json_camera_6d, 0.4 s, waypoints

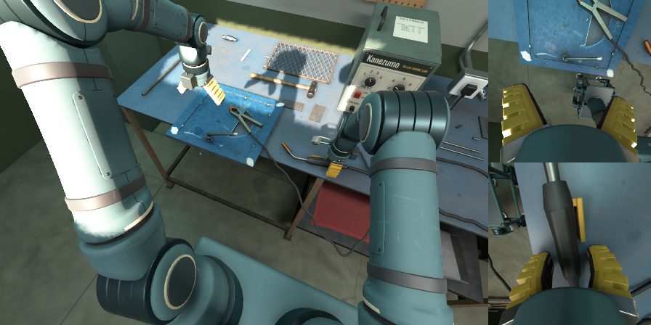R 320 9 831, 0 55 83, 23 -81 54, 50. L -128 -201 693, 0 55 83, 91 34 -23, 87. Camera 1570, 0 -55 -83
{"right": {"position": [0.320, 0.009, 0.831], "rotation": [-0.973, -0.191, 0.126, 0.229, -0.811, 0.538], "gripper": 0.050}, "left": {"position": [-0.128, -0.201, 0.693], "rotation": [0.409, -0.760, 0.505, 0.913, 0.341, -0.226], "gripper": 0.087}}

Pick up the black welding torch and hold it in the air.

{"right": {"position": [0.320, 0.009, 0.832], "rotation": [-0.974, -0.191, 0.126, 0.229, -0.811, 0.538], "gripper": 0.002}, "left": {"position": [-0.128, -0.201, 0.693], "rotation": [0.409, -0.760, 0.505, 0.913, 0.341, -0.226], "gripper": 0.087}}
